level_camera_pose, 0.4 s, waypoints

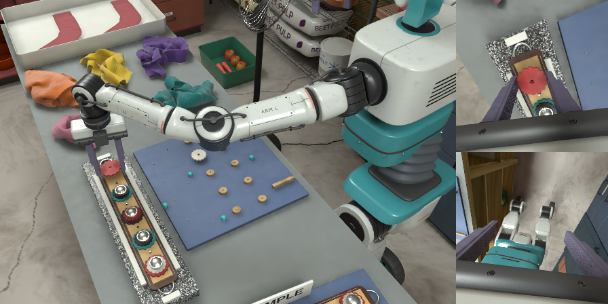R 331 643 1292, 6 95 -31, 84 12 54, 128. L -315 860 800, 0 100 0, 96 0 28, 54. Base. Camera 923, 0 71 71, 100 0 0
R583661573506595469584512554128 L421715450500600500596500528054 B500500500

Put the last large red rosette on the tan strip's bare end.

L421718450500600500596500528054
